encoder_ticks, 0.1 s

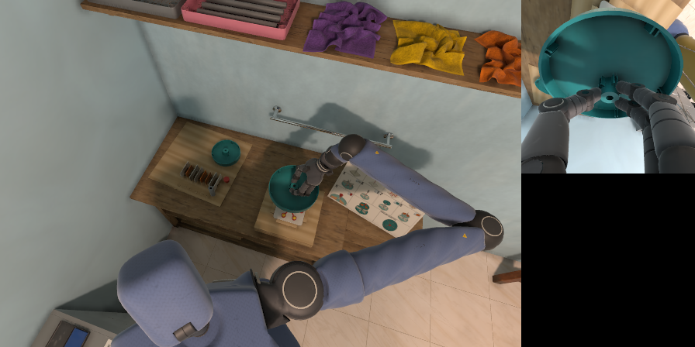R joints 98 93 -92 134 -71 19 -33, 484 -417 313, 11 45 -89, -98 21 -1, 21, tips 0 -22 176, 15 22 177, -15 23 177. Torso joints 736. Base. Camera 25 -134 1371, 46 -13 -88, -27 -96 0
3157,3105,1006,3570,1235,2264,1676,21,0,-22,176,15,22,177,-15,23,177,736,0,0,2048

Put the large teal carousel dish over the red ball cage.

3148,3115,1004,3564,1230,2273,1643,6,0,-2,168,15,6,172,-15,7,172,736,0,0,2048
